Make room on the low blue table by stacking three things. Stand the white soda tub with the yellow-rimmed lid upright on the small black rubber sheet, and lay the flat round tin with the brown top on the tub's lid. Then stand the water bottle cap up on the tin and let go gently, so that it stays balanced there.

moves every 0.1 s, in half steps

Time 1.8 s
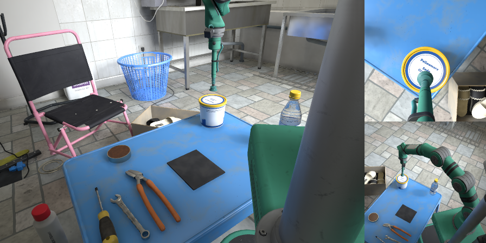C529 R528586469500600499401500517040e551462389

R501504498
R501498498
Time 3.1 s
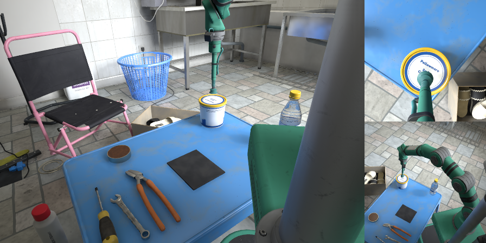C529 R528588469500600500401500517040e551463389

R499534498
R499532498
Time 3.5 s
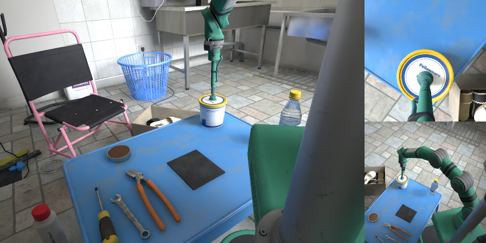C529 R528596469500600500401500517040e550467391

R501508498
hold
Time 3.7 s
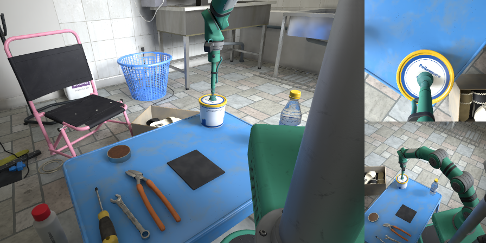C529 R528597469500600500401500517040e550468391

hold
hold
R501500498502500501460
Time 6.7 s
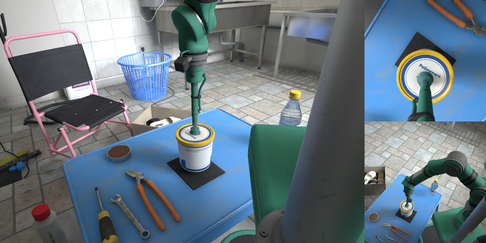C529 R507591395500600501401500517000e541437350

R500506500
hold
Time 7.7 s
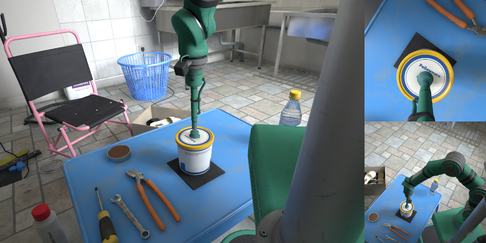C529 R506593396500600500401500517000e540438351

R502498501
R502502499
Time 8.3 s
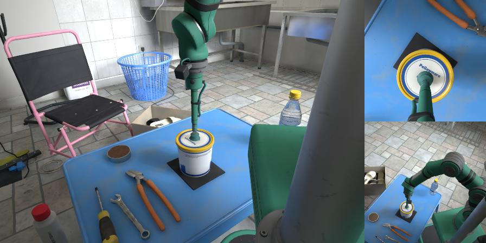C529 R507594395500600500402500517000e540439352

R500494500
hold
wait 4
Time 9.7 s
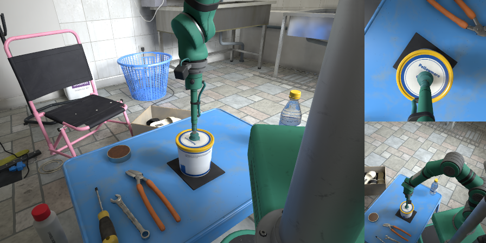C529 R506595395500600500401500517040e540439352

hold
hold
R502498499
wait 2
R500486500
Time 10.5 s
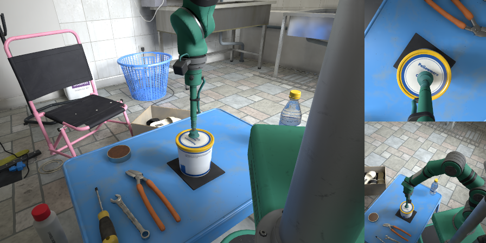C529 R505591395500600500401500517040e540437350

R443480514
R423494519
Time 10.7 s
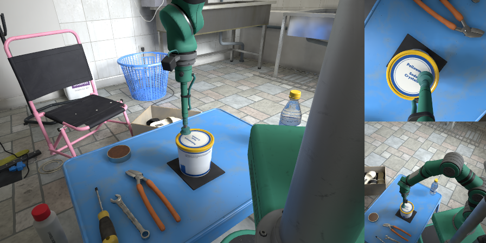C529 R498590398500600500402500517040e538438351

R412506524
R407516524
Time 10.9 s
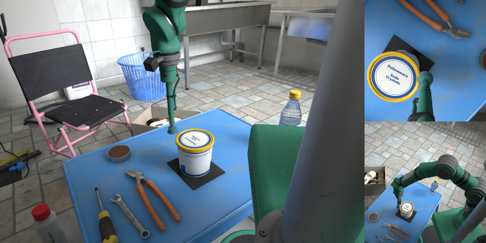C529 R487591400501600500401501517040e532441353

R407518524499500502500
R410522523
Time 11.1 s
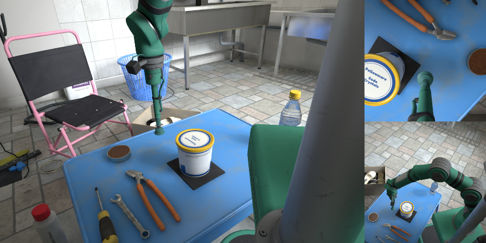C529 R477594403501600499402501517040e526447355

R407520524
R407520524
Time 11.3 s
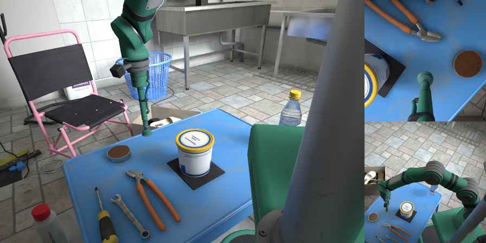C529 R469596405501600499402501517040e519453358

R410520523
R412524524
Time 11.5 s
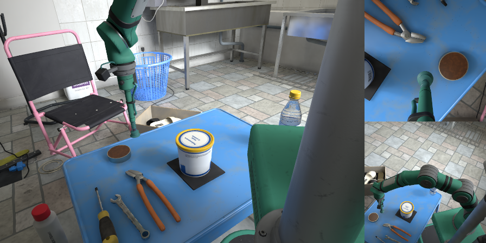C529 R456599409501600499402501517040e513460360

R414526522
R428528518
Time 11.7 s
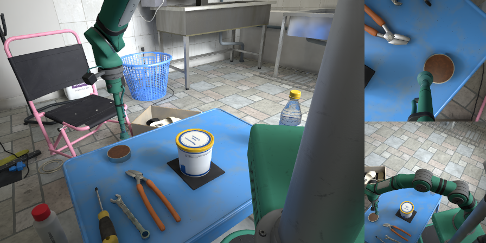C529 R447602411501600499402501517040e508467362

R445528515
R468524509
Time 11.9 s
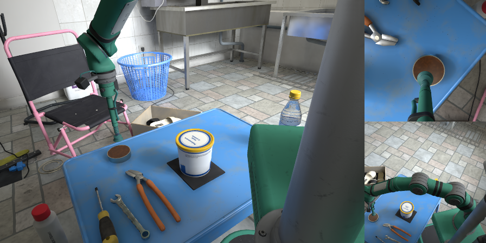C529 R442606412501600499402501517040e504474363

R489520503
R498510501
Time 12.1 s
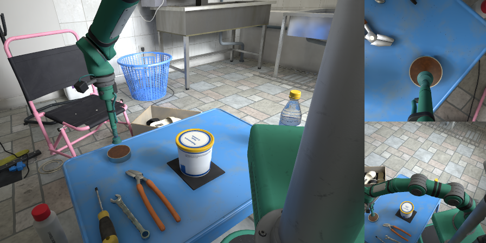C529 R441608413501600499402501517040e503477363

hold
hold
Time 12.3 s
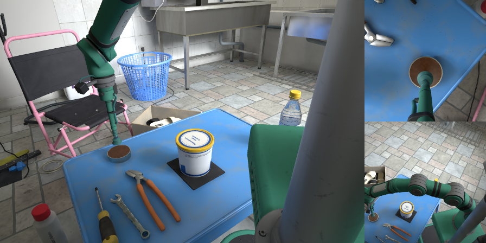C529 R441608413500600500402500517040e503477363

hold
R502506501
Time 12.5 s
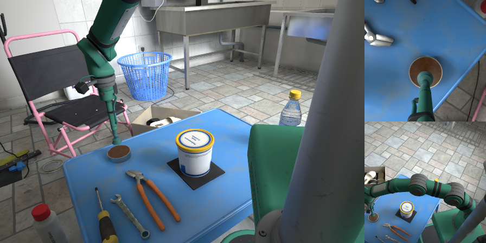C529 R441608413500600500402500517040e503477363

R500518500
R500530500
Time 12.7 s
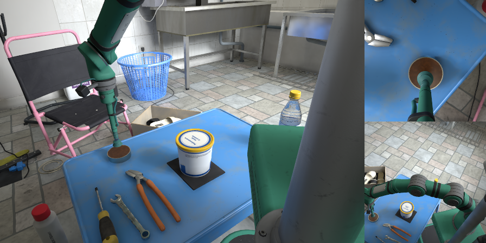C529 R441610413500600500402500517040e503479364

R500532500501500502500
R502530501
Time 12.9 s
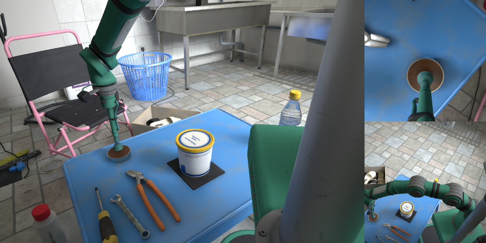C529 R441615413500600500401500517040e502481364

R502524501
R500518500
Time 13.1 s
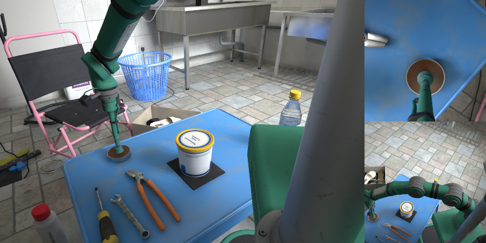C529 R441618413499600500402499517040e502483365

R500510500
hold
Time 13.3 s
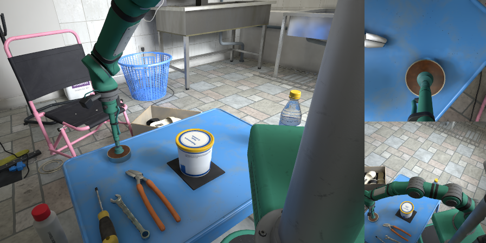C529 R441619413499600500402499517040e502484365

hold
R501498498500500500460
hold
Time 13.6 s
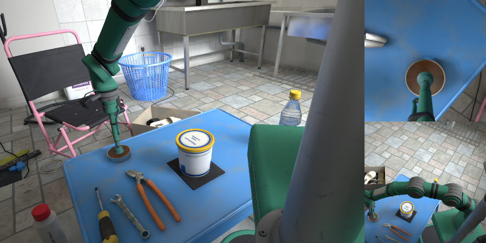C529 R441619413499600500402499517040e502484365

hold
hold
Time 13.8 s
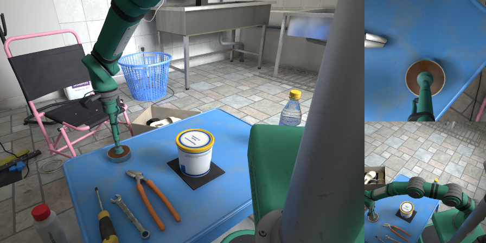C529 R441619413499600500402499517000e502484365

hold
hold
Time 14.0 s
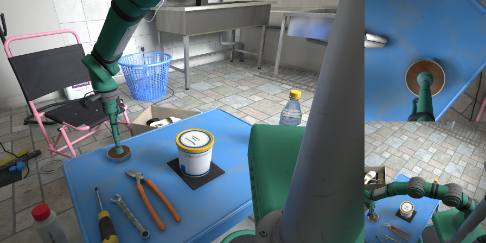C529 R441619413499600500402499517000e502484365

hold
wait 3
R499498502
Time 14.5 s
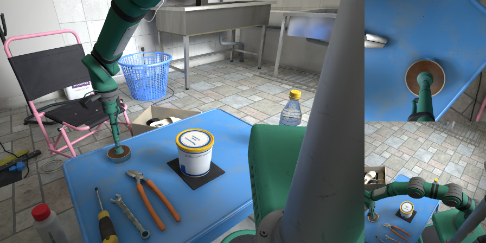C529 R441619413499600500402499517000e502484365

hold
R499498502
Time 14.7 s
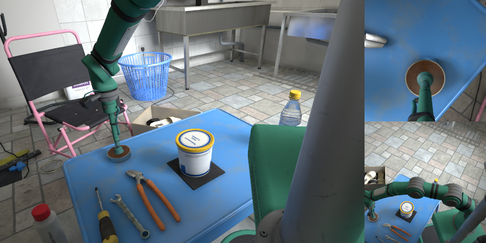C529 R441619413499600500402499517000e501485365

hold
hold
R500486500
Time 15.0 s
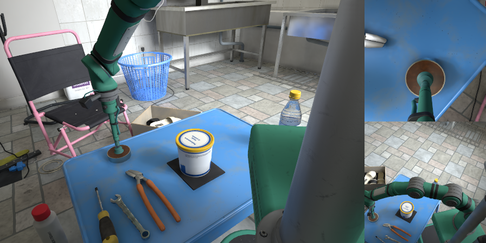C529 R441619413499600500402499517000e501485365

R500468500
R500440500
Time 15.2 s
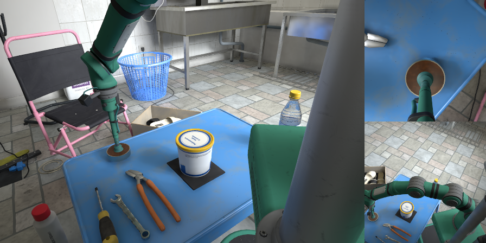C529 R440615413499600500402499517000e502482364

R504422499
R513404498
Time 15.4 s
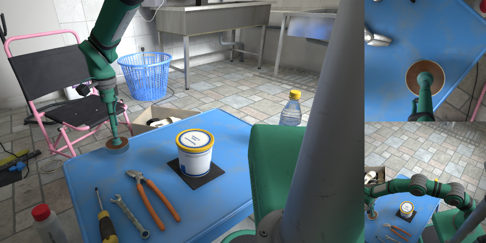C529 R441607413499600501402499517000e504476363

R527400493
R547410489
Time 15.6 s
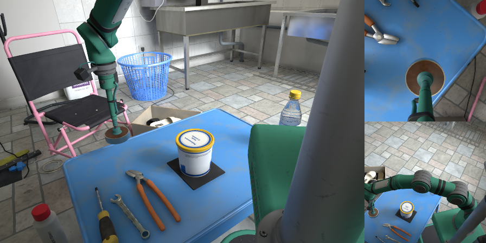C529 R443596412498600501402498517000e507467361

R566430482
R584450479
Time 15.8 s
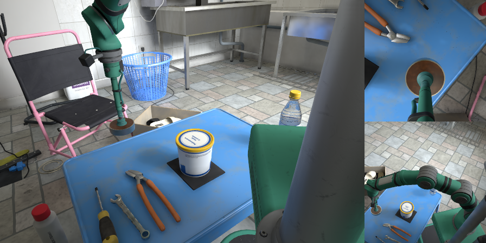C529 R450588410498600501402498517000e513457358

R597468475
R604480473
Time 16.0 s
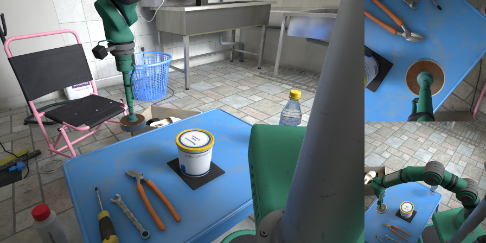C529 R461584407498600501402498517000e519450356

R606486473
R604490473
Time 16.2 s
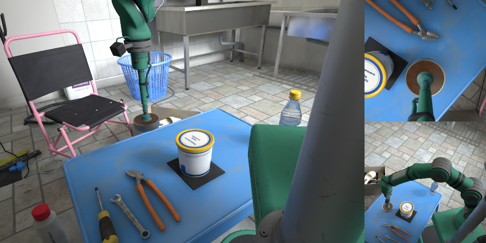C529 R473583404498600501402498517000e526443353

R604492473
R604494473499500496500
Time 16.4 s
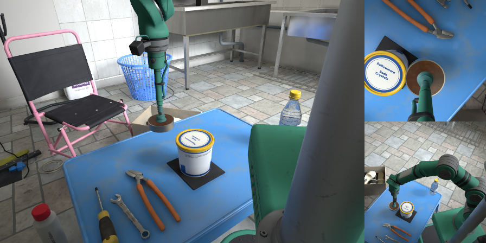C529 R485582401498600501402498517000e533439350

R602498474
R588506476
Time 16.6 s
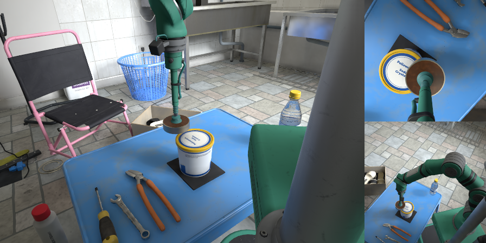C529 R496582398499600501402499517000e539435348

R572516482
R545522488
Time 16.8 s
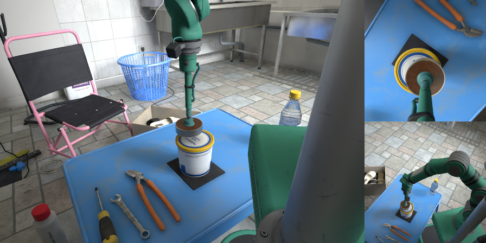C529 R504584396500600500402499517000e543434347

R518524495
R504516499
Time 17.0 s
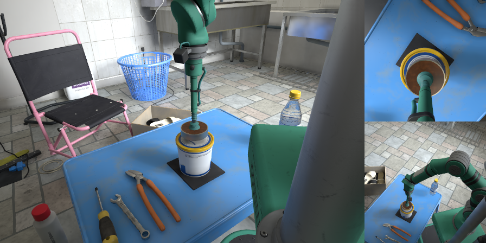C529 R506586395500600500402500517000e543435348

hold
R499498502
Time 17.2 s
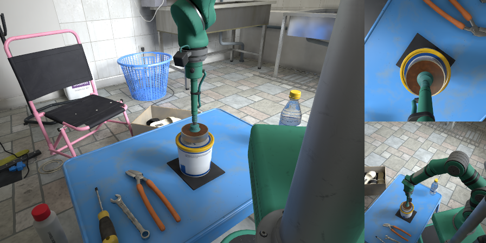C529 R507587395500600500402500517000e542435348

hold
hold
R502502501
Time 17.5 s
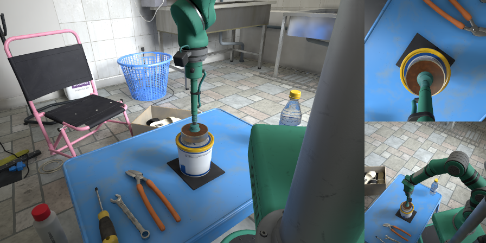C529 R507587395500600500402500517000e542435348

R499506502
R499508502
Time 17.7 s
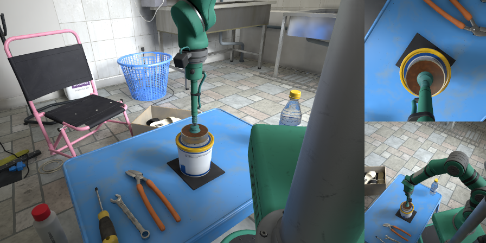C529 R506588395500600500402500517000e542435349

R499508502
R500506500
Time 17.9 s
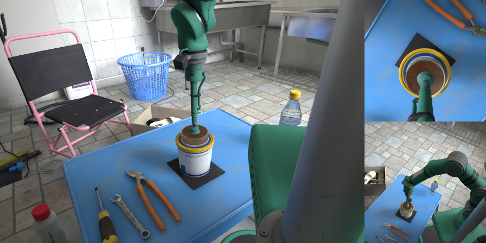C529 R506589395500600500402500517000e542436349

R500506500
R502508501
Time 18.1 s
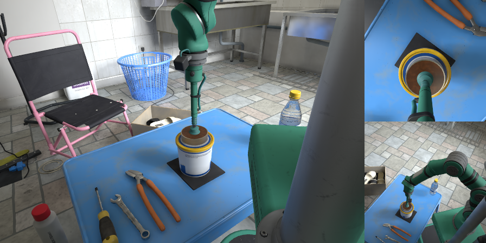C529 R506590396500600500402500517000e542436349

R500498500
R500498500
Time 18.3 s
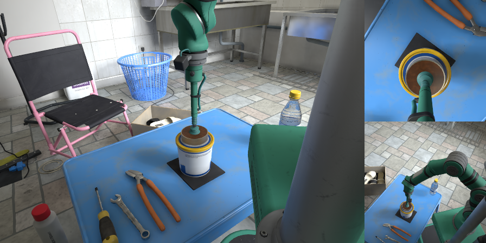C529 R506589395500600500402500517000e542436349

hold
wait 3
R502500501500500500530
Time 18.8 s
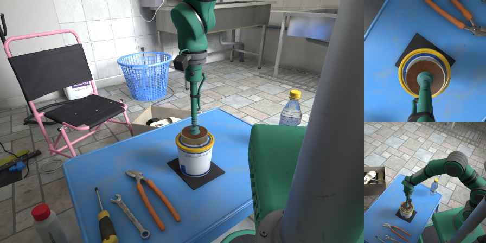C529 R506589395500600500402500517000e541436349

hold
hold
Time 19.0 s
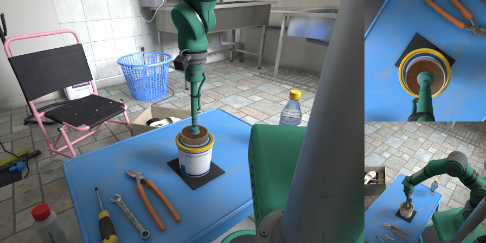C529 R506589396500600500402500517000e542436349

hold
hold
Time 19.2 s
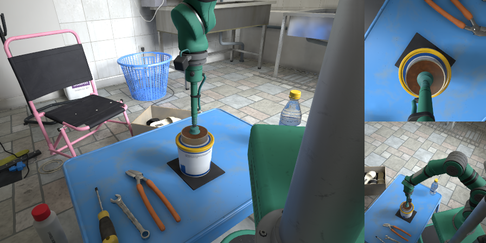C529 R506590396500600500402500517040e542436349

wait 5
R502500499
hold
hold
R502484499
